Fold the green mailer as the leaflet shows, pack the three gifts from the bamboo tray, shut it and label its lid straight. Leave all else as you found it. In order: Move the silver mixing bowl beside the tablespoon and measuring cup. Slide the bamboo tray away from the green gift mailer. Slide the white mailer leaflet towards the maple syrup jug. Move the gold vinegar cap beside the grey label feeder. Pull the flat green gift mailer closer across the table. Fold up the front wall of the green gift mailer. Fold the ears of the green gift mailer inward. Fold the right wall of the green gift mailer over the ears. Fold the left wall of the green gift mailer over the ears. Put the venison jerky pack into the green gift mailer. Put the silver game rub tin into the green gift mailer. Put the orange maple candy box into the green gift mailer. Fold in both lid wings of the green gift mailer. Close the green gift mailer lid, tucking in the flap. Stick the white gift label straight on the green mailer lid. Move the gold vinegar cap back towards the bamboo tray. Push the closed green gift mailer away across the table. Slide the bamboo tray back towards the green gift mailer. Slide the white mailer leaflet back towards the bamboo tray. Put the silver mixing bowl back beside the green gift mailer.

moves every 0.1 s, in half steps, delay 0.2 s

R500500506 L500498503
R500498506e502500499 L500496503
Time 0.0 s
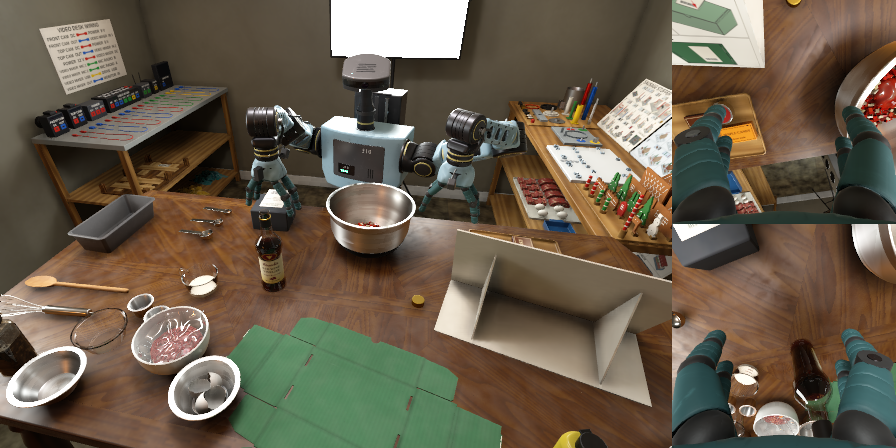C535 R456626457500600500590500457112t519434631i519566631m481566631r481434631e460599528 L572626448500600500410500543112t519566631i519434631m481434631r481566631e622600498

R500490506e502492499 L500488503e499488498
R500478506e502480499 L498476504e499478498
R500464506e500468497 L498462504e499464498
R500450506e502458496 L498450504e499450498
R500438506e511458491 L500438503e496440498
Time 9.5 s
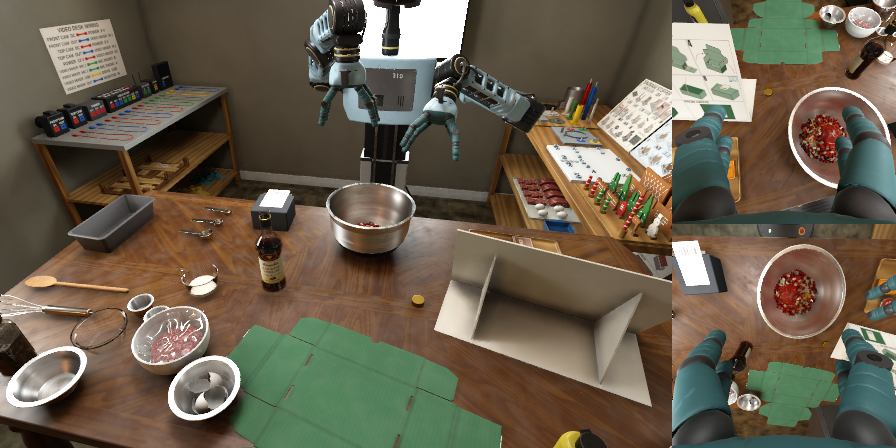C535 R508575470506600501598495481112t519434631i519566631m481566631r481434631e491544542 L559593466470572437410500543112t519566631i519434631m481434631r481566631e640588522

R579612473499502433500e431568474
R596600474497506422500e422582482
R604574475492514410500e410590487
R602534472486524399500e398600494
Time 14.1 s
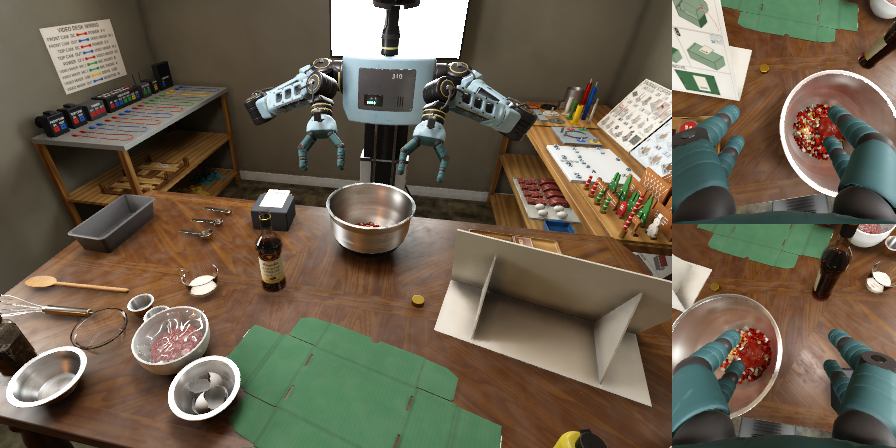C535 R490612481500581442401507510084t519451631i519551631m481551631r481449631e436595560 L555612468477581446405493529084t519549631i519449631m481449631r481551631e635595520

R515598503t500511500i500489500m500489500r500511500e512534505 L486600509t500489500i500511500m500511500r500489500
R510590502t500512500i500489500m500489500r500511500e506528510 L492588506503498500500t500488500i500511500m500511500r500489500
R505578503t500505500i500489500m500489500r500511500 L497578505t500495500i500511500m500511500r500489500
R504568505t500505500i500495500m500495500r500505500 L498568504t500495500i500505500m500505500r500495500
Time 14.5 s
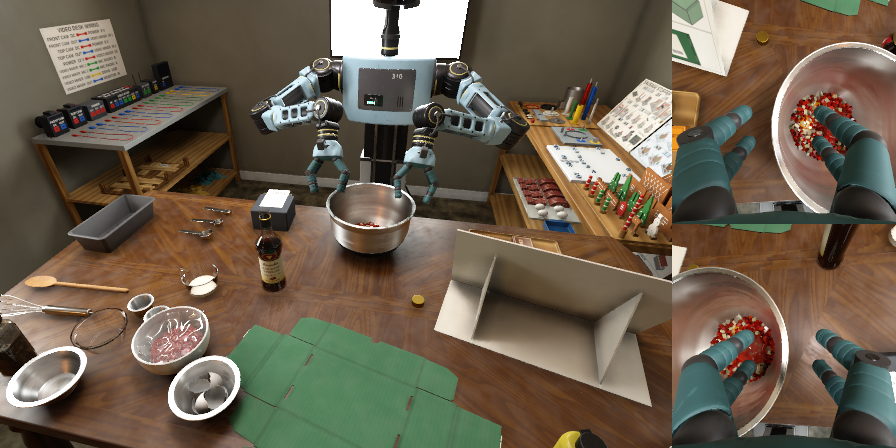C535 R493630481499586450402510519058t519464631i519538632m481538632r481462632e440602560 L552630469481586453403490520057t519536631i519462631m481462631r481538631e632602521

R501546504t500501499 L498548504t500499500
R500528503t500507498i500493498m500493498r500507498 L500526503t500493498i500507498m500507498r500493498
Rt500501499i500498499m500498499r500502499 Lt500499499i500502499m500502499r500498499
Rt500504499i500493498m500493498r500507498 Lt500495499i500508498m500508498r500492498
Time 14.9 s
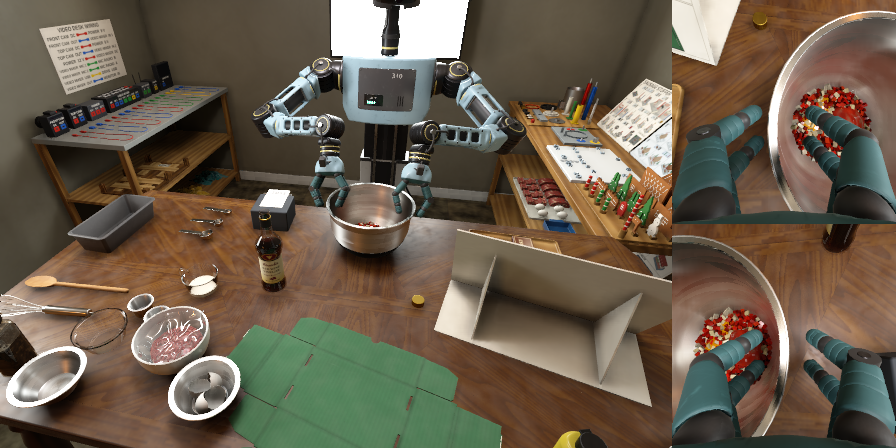C535 R494642481499587450402510520042t519472631i519530632m481530632r481470632e440605562 L551642469482586453402490519042t519528631i519470632m481470632r481530632e632606524

Rt500498501i500501500m500501500r500499500 Lt500502501i500499501m500499501r500501501
Rr500499501 Li500499501m500499501r500501501
hold
Ri500501501m500501501
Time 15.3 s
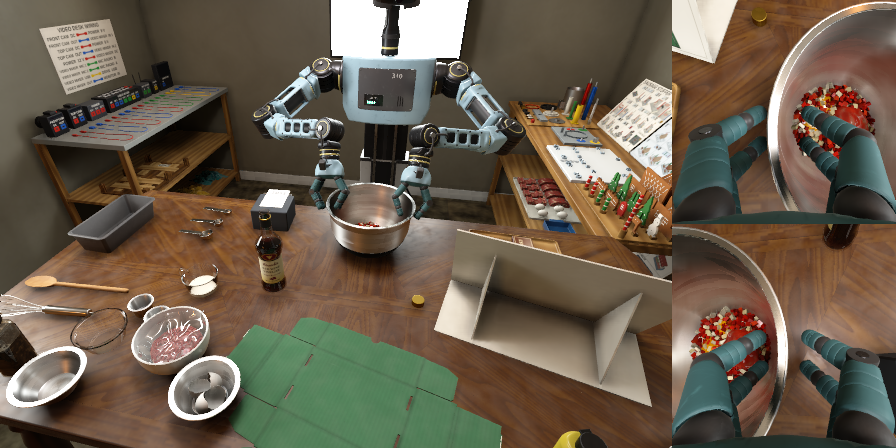C535 R494643481499587450402510520035t519474630i519525630m481525630r481475630e440606562 L551643469481586453402490520034t519525631i519475631m481475631r481525631e632606524

L501498502
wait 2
Rt500505500i500495500m500495500r500505500 Lt500495500i500505500m500505500r500495500
L501500502
Rt500505500i500495500m500495500r500506500 Lt500495500i500506500m500506500r500494500
Rt500505500i500495500m500495500r500506500 Lt500495500i500506500m500506500r500495500
Rt500505500i500495500m500495500r500506500 Lt500495500i500505500m500506500r500495500
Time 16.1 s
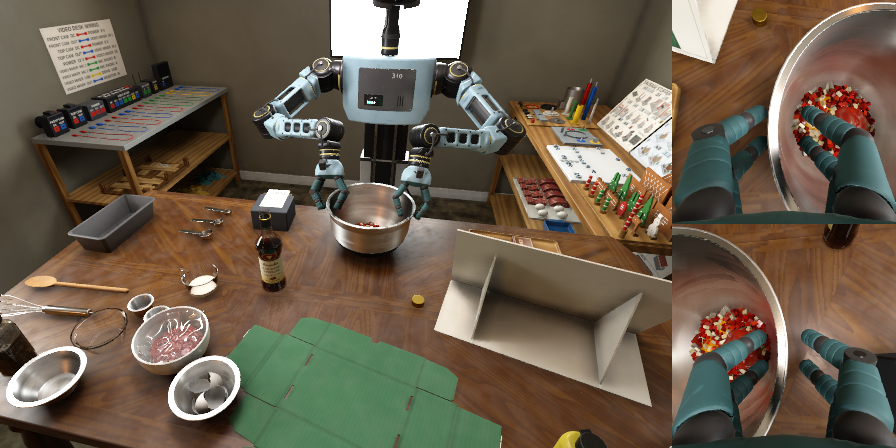C535 R494643481499587450402510520031t519476631i519524631m481524631r481476631e440606562 L551643469481586453402490520031t519524631i519476631m481476631r481524631e632606524

Rt500505500i500495500m500495500r500506500 Lt500495500i500505500m500506500r500495500
Rt500505500i500495500m500495500r500506500 Lt500495500i500505500m500506500r500495500
Rt500505500i500495500m500495500r500506500 Lt500495500i500505500m500506500r500495500
Rt500505500i500495500m500495500r500506500 Lt500495500i500505500m500506500r500495500
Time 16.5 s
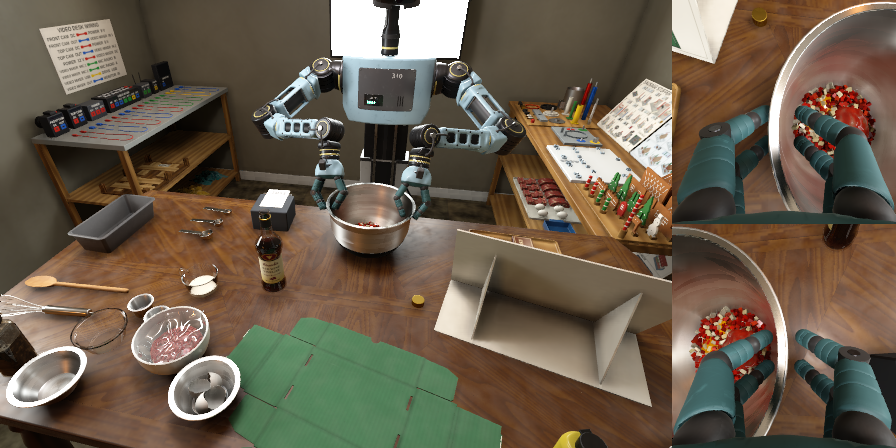C535 R494643481499587450402510520020t519482631i519519631m481519631r481482631e440606562 L551643469481586453402490520019t519518631i519482631m481483631r481518631e632606524

Rt500499500i500495500m500495500r500500499 Lt500495500i500505500m500506500r500495500
Rt500499500i500495500m500495500 Lt500495500i500505500m500506500r500495500
Ri500495500m500495500r500499499 Lt500495500i500506500m500501500r500495500
Ri500495500m500495500 Lt500495500i500501500r500495500
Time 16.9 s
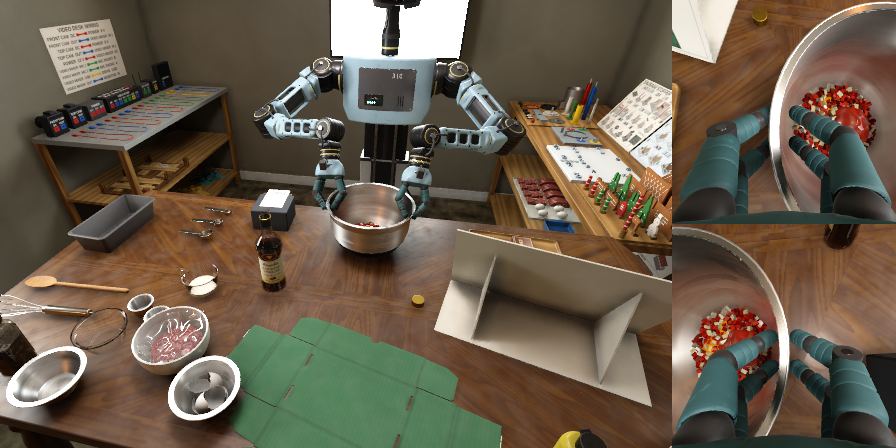C535 R494643481499587450402510520011t519486631i519513631m481513631r481486632e440606562 L552643469481586453402490520008t519512631i519488631m481489632r481512631e632606524

R500498503i500495500m500495500 Lt500495500i500500499r500495500
Rt500505498i500493497m500493497r500507498 Lt500493497i500513494m500514494r500489495
Rt500516493i500479488m500479488r500523490 Lt500485490i500529483m500529483r500476485
Rt500524487i500469477m500469477r500535479 L500498503t500483489i500532480m500532480r500474482
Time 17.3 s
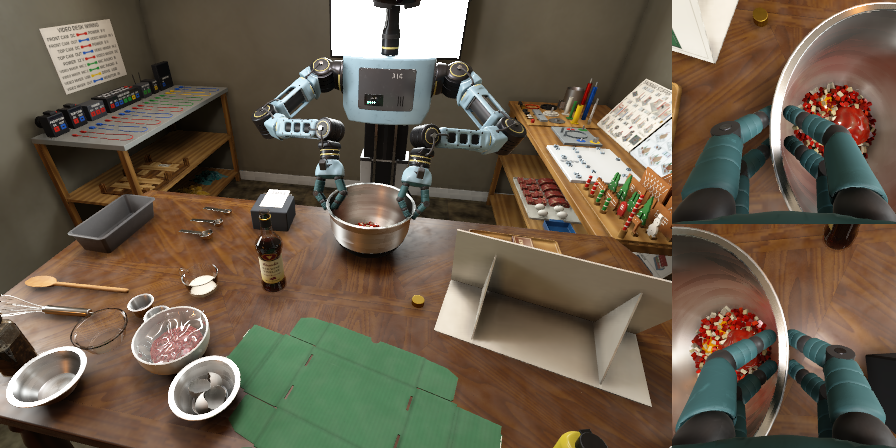C535 R494643481499587450402510520006t519485631i519507631m481507631r481485631e440606562 L552643469481586453402490520001t519506632i519489632m481489632r481507631e632606524

Rt500525485i500468474m500468474r500536474 Lt500484490i500530482m500530481r500475483
R498492504t500523487i500469475m500469475r500535475 L498492504m500529482
R498484504 L498484504
R498466504 L500466503i500528483e501484492
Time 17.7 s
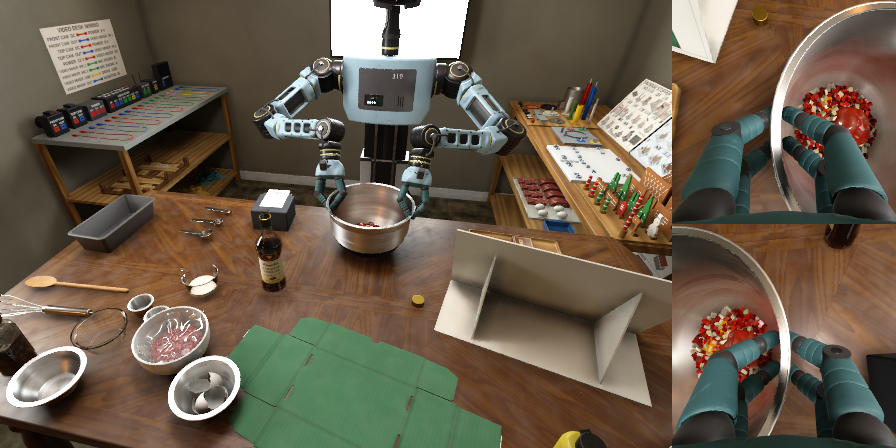C535 R494643481499587450402510520000t519489629i519502629m481502629r481489630e440606562 L552643469481586453402490520000t518505630i519491631m481492631r481505630e632606524

R500444503 L501444504t500482488i500532479m500532478r500472479e500476487
R501426504 L503426503t500479487i500535476m500535475r500469476e496470483
R503416503 L503418503t500477485i500537472m500538471r500466472e493470482
R501412504 L501410504e490468482
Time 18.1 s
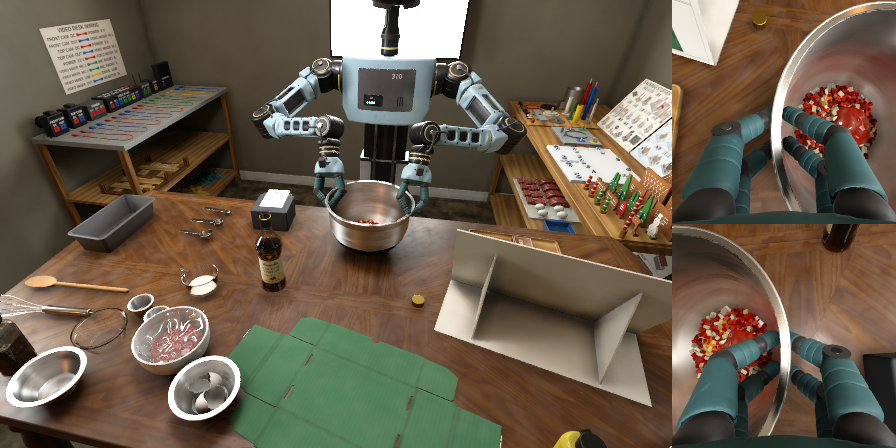C535 R493640481499587450402510520000t518490629i519502629m481502629r481489630e440605561 L551640469481586453403490520000t518505630i519492631m481492631r481505630e632605523

R500410503 L501408504t501477485
R500410503 L501410504
R501412504 L501412504
R501426504 L500424503
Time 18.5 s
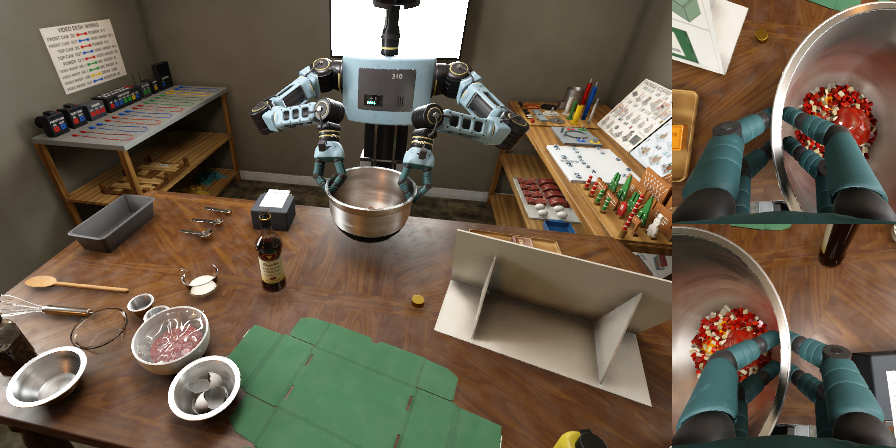C535 R494627481499587450402510520000t518490629i519502629m481502629r481489630e440600559 L552627469481586453402490520000t518505630i519492631m481493631r481505630e631600521

R501448504
hold
L500486503
L501492504
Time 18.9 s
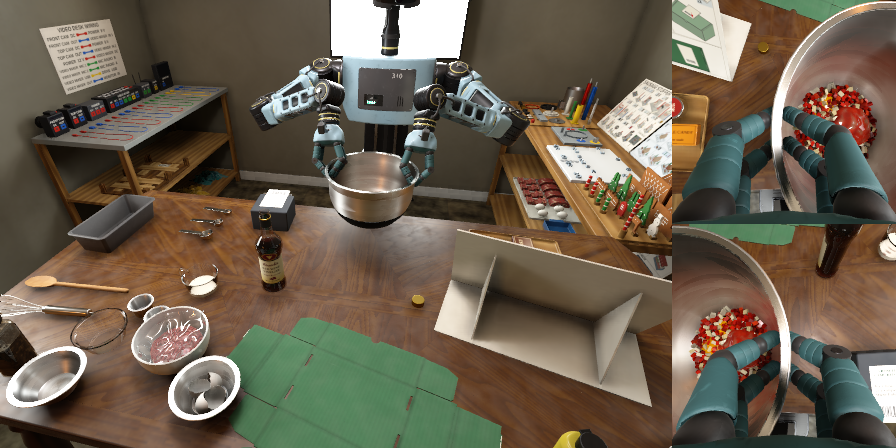C535 R494616481499587450402510520000t518490629i519502629m481502629r481489630e441596556 L552616469482586453402490520000t518505630i519492631m481493631r481505630e629596518

hold
hold
hold
hold
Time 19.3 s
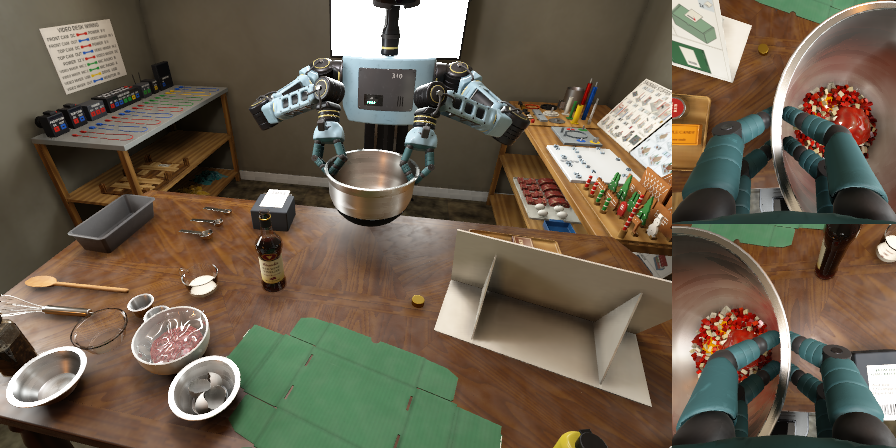C535 R494615481499587450402510520000t518490629i519502629m481502629r481489630e441596555 L552615469481586453402490520000t518505630i519492631m481493631r481505630e629596518

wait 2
B500497499
L502496506 B501490497
B502479495
B502467492
B502456489
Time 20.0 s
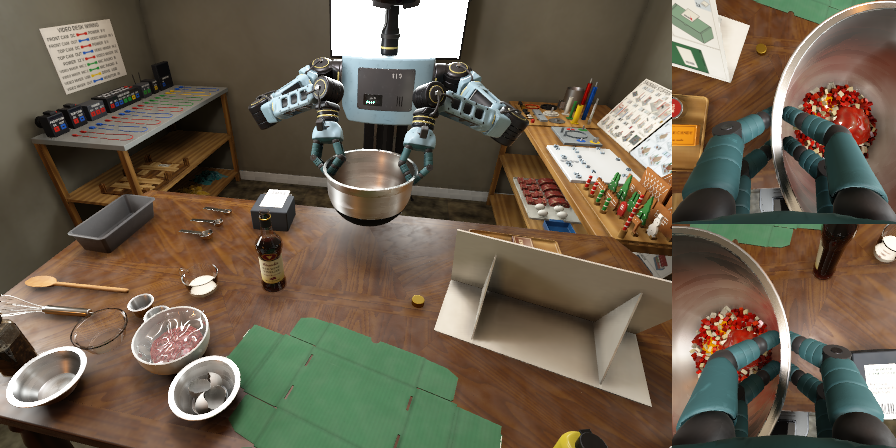C535 R492615481498587450403510520000t518490629i519502629m481502629r481489630e439596556 L550615469481586453403489520000t518505630i519492631m481493631r481505630e627596518

B503448486
B503442485
B503438484
B503436484
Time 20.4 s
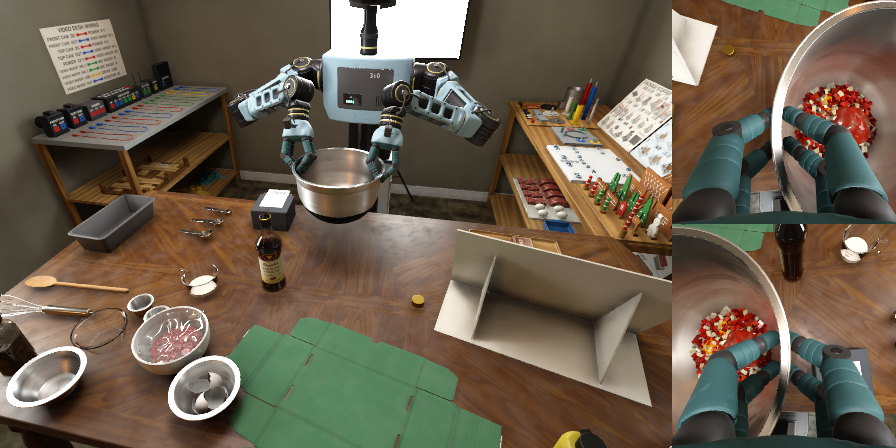C535 R467615486497587450403510523000t518489629i519502629m481502629r481489630e421596562 L525615473480586454403490524000t518505630i519492631m481493631r481505630e607596518

B504436484
B504439484
B503444485
L503496503 B502452487
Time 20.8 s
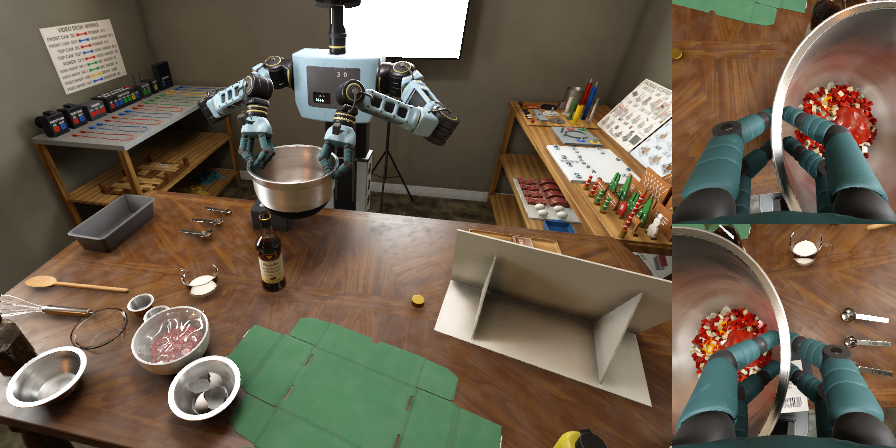C535 R436615494495587450404510528000t518489629i519502629m481502629r481489630e393596572 L493615478478586455405490528000t518505630i519492631m481493631r481505630e578596520

B502461490
B502471493
Lt500478486 B501482496
Rt500522488r500535474 B502491497
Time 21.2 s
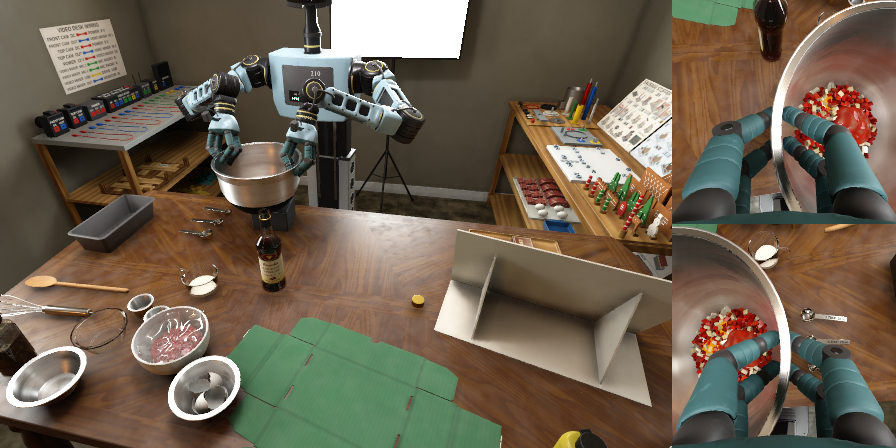C535 R412615502493587450406510531000t518490629i519502629m481502629r481489630e371596581 L468615483476586455406490531000t518505630i519492631m481493631r481505630e554596522

B509491490
B519482478
B530471466
B537463458
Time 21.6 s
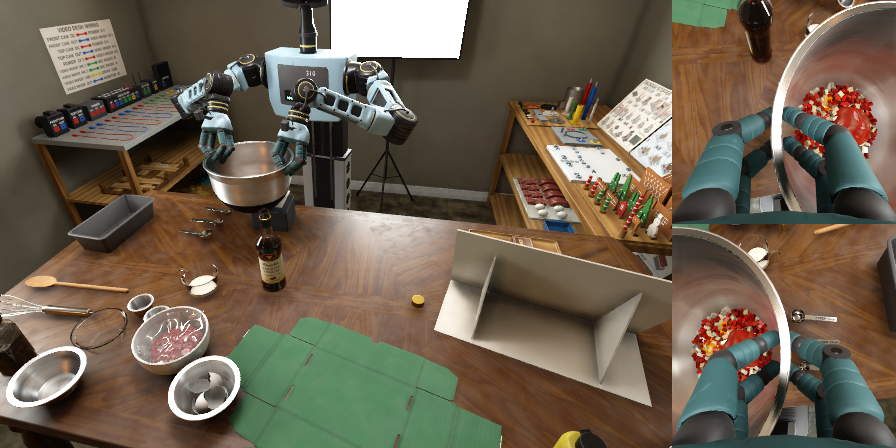C535 R407614503491586450406510533000t518489629i519502629m481502629r481489630e365596583 L462615483474586456406489533000t518505630i519492631m481493631r481505630e546596521

B539460455
B536462458
B530470466
B519481478
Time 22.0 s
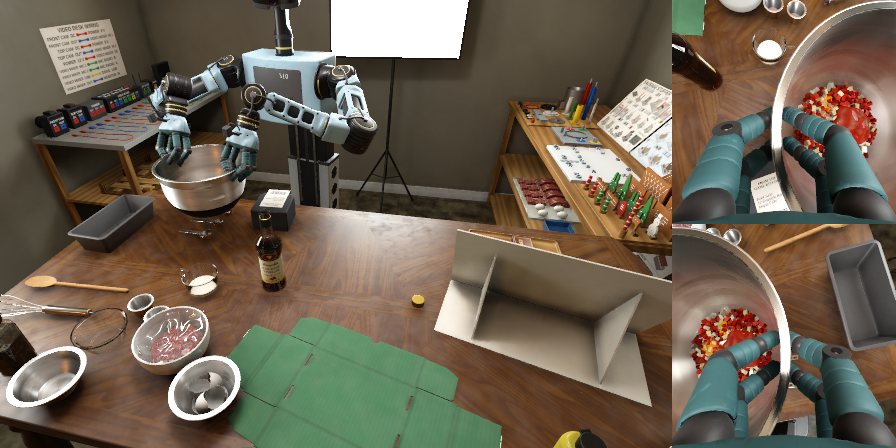C535 R370616502486587452411510545000t518489629i519502629m481502629r481490630e343596588 L423616476470587460411490544000t518505630i519492631m481493631r481505630e516596505

hold
Lt501478486r500465471
hold
hold
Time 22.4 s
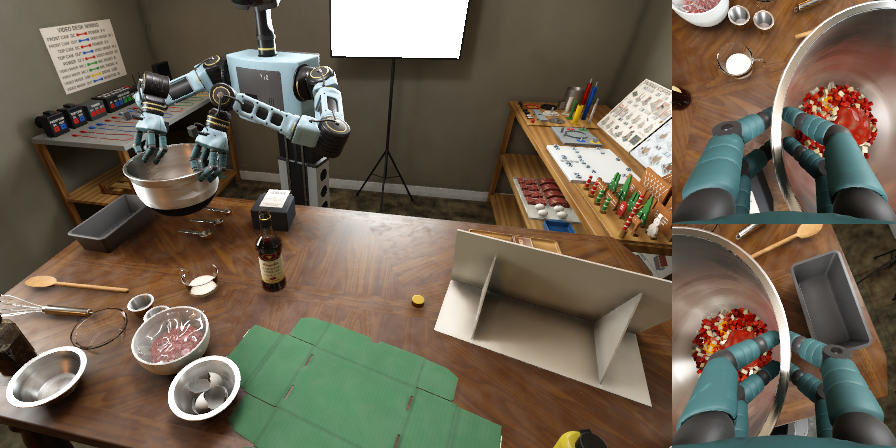C535 R356615505484587453413510549000t518490629i519502629m481502629r481489630e330596592 L408615476468586461413490549000t518505630i519492631m481493631r481505630e498596498

hold
hold
hold
hold
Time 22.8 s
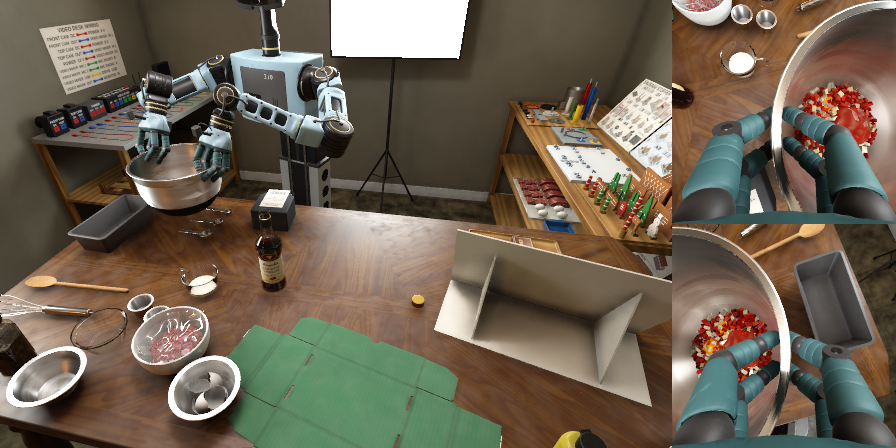C535 R357615505483587453413510549000t518489629i519502629m481502629r481490630e330596592 L409615476468586461413490549000t518505630i519492631m481493631r481505630e498596498

hold
hold
hold
hold
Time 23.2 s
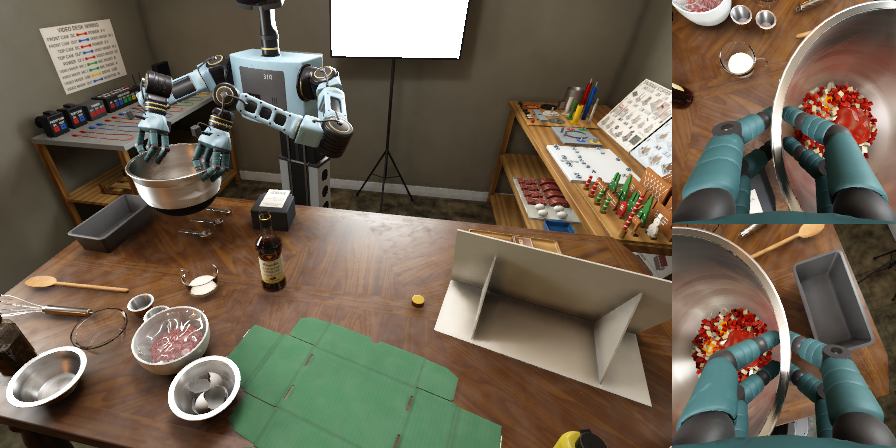C535 R358615505483587453413510549000t518489629i519502629m481502629r481489630e330596592 L409615476468586461413490549000t518505630i519492631m481493631r481505630e498596498

hold
hold
R488502476t500521489i500469474 L488502476
R471508446 L472508445
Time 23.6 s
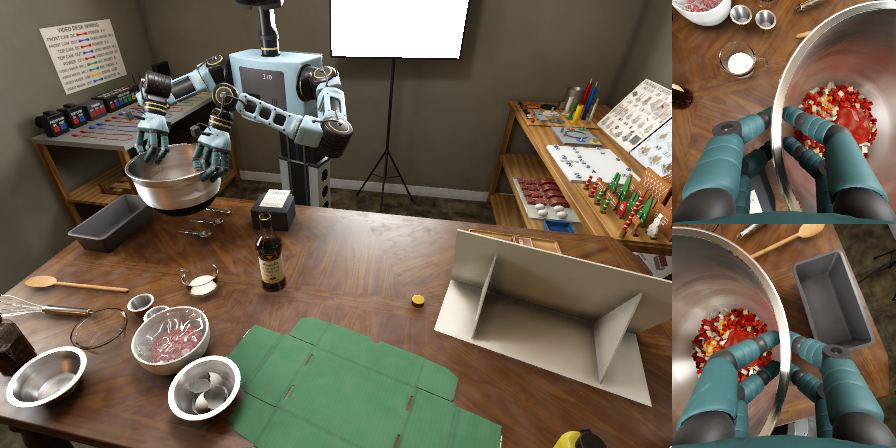C535 R357615505483587453413510549000t518490629i519502629m481502629r481490630e330596592 L409615476468586461413490549000t518505630i519492631m481493631r481505630e498596498

R457514421 L457514421
R451518408 L451518408
R450518406 L450518406
R451516408 L451516408t501479487m499538470r499465471
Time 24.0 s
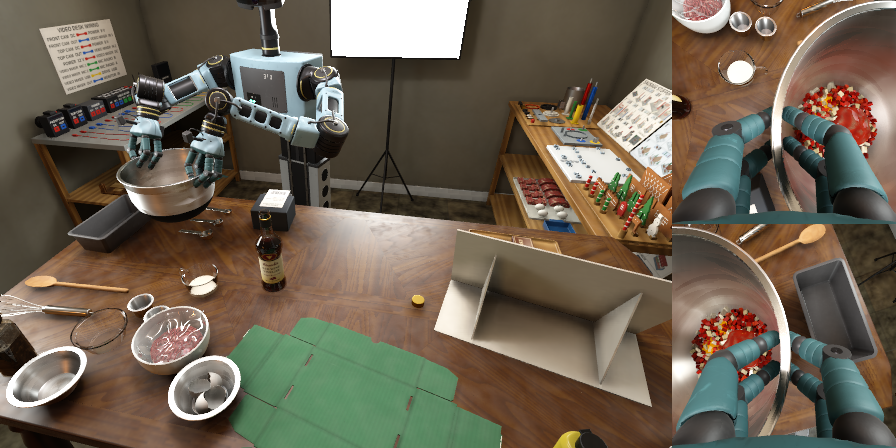C535 R353617497484587453413510549000t518489629i519502629m481502629r481489630e332596589 L404617468468587461413490549000t518505630i519492631m481493631r481505630e494596498

R453520414 L453520414e436486502
R456528420 L457530421e439488505
R466546435 L466544435e448496507
R476562452 L476560452e461510509
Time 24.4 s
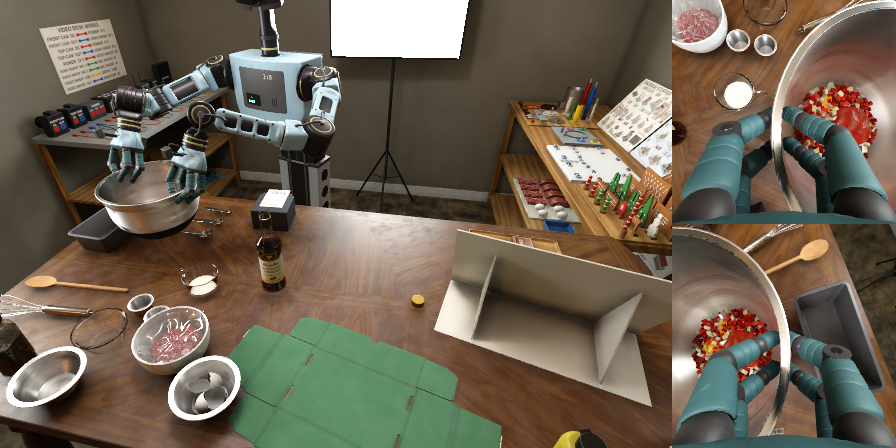C535 R345620482484587454413510549000t518489629i519502629m481502629r481490630e337595581 L397621453468587462413490549000t519505630i519492631m481493631r481505630e485595498

R487572475 L488572473e478522511
R495576491 L495578491e488528510
R500572503 L500572500
R502564506 L503564503
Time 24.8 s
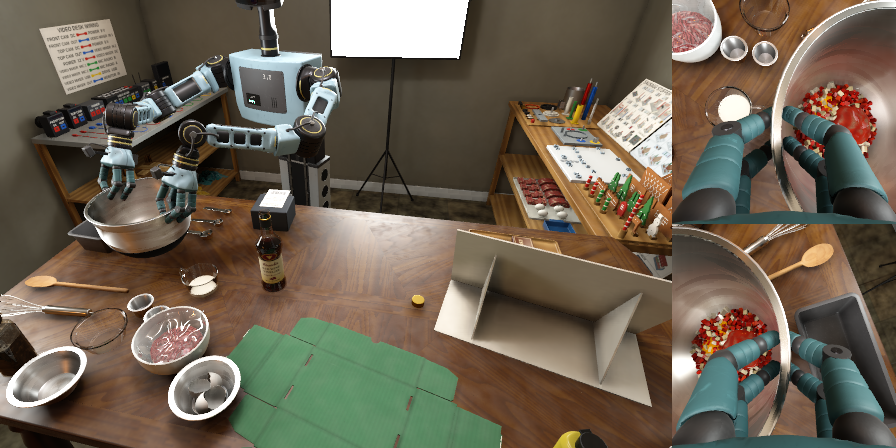C535 R341630474484587453413510549000t518489629i519502629m481502629r481490630e342595576 L392630445468587462413490549000t519505630i519492631m481493631r481505630e479595499

R502552506 L504550505
R502538506m500469474r500536473 L504538505
R502524506 L503522503
hold
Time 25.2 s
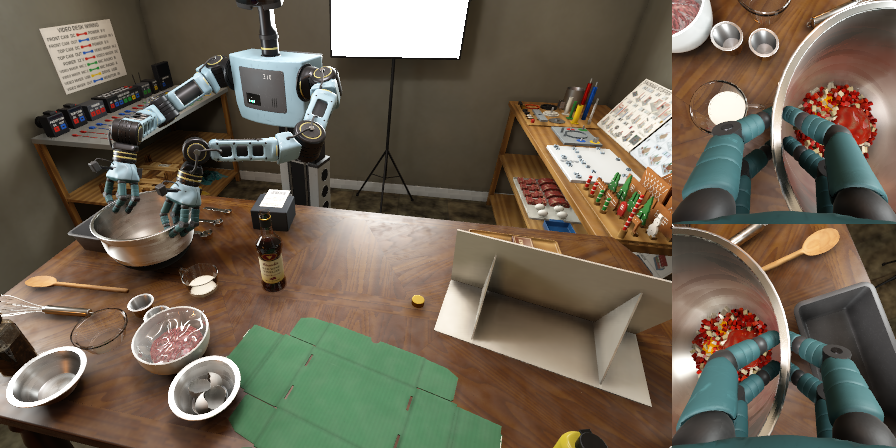C535 R341641474483587453413510549000t518489629i519502629m481502629r481489630e343600576 L392641445468586461413490549000t519505630i519492631m481493631r481505630e479599500

hold
hold
R501496504
hold
hold
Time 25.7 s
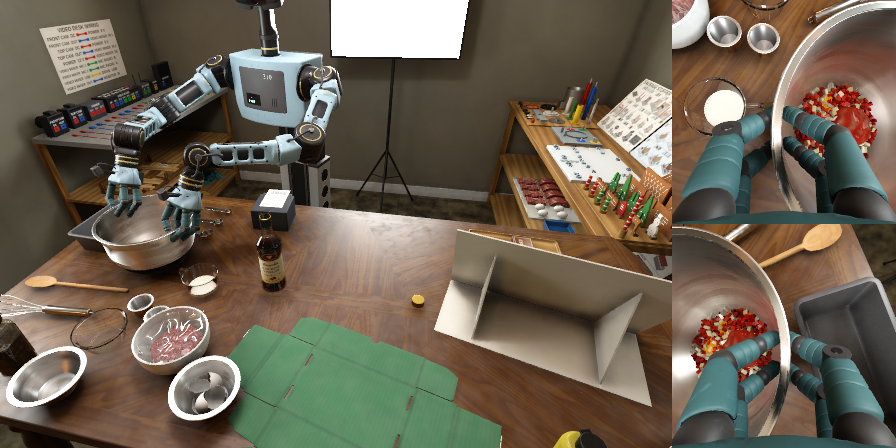C535 R341643474483586453413510549000t518489629i519502628m481502628r481489630e344601577 L392643445468586461413490549000t519505630i519492631m481493631r481505630e479601501

R501498504 L502498506
R501502504 L502502506
hold
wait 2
R501496504 L501496504
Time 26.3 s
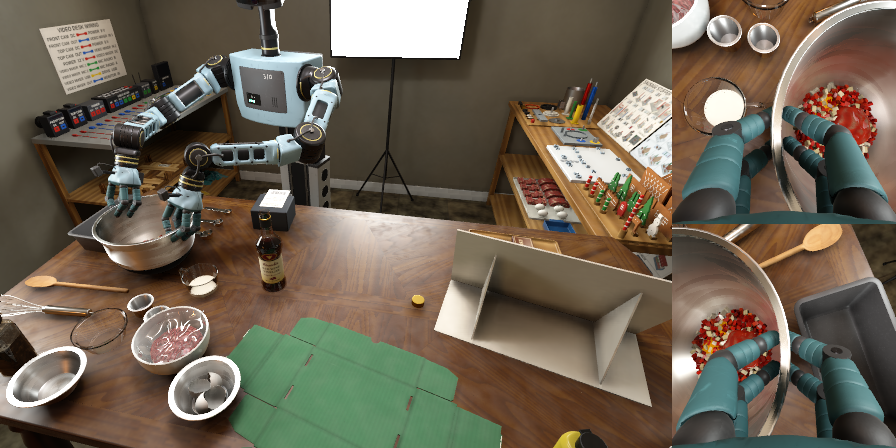C535 R341643474483586453413510549000t518489629i519502628m481502628r481489630e344601577 L393643445468586461413490549000t519505630i519492631m481493631r481505630e479601501

hold
hold
hold
L501494504
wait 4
Ri500470474 Lm500537470r500466471
Ri500471474m500470474 Lt500480488i500536473r500466470
Rt501520490i500470475m500470475r500535472
R501498504t500516492i500475481m500475481r500530479 L501498504t500484490i500530479m500531477r500471477
R501500504t500506498i500490494m500490494r500512494 L501500504t500494497i500512494m500512493r500489493
R501504504t500498500i500502500m500502500r500498500 L501504504t500502500i500498500m500497500r500502500
Rt500496500i500504500m500504500r500496500 Lt500503500i500496500m500495500r500504500
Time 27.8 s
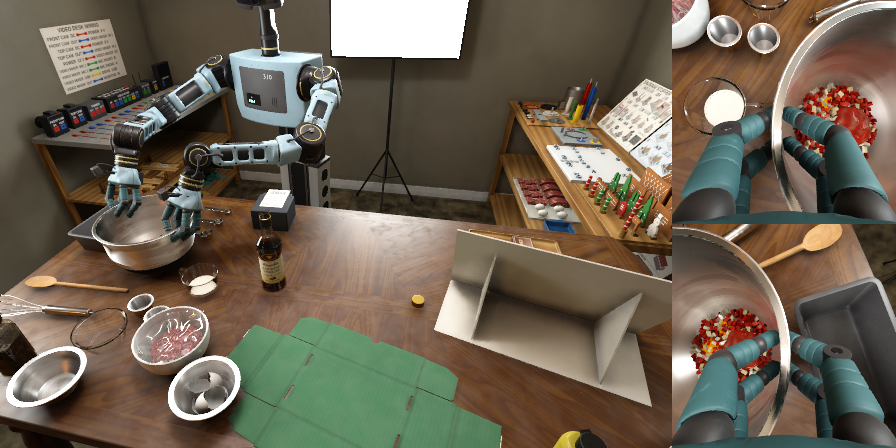C535 R341643474483587453413510549000t518489629i519502628m481502628r481489630e344601577 L393643445468586461413490549000t518505630i519492631m481493630r481506630e479601501

Rt500495500i500505500m500505500r500495500 Lt500505500i500495500m500494500r500506500
Rt500483501i500523502m500523502r500484501 Lt500517501i500485500m500484500r500517501
Rt500482501i500524502m500524502r500481500 L501500502t500527501i500473499m500475500r500527501
Rt500489501r500488501 Lt500534501i500466500m500466500r500535501
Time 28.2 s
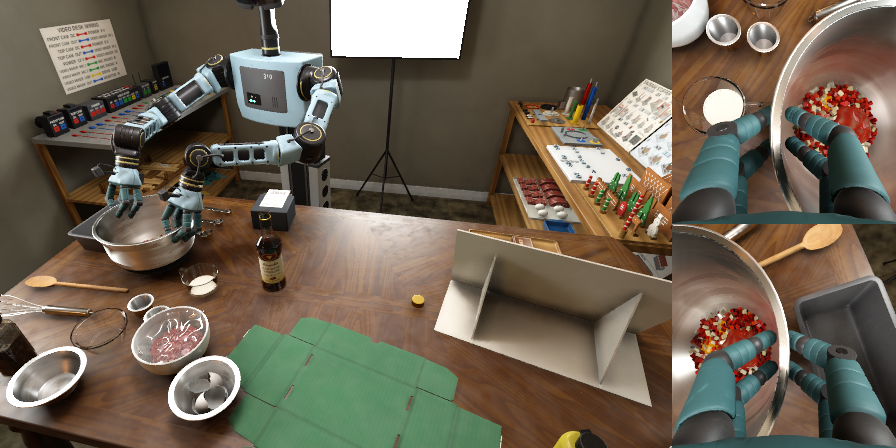C535 R341644474483587453413510549012t519481630i519510629m481510629r481482630e344602577 L392644445468586461413490549011t518513630i519485631m481485631r481513630e479601501

R503498503 Lt500531500i500469500m500469500r500532500
Ri500504500 Li500480500m500479500
hold
hold
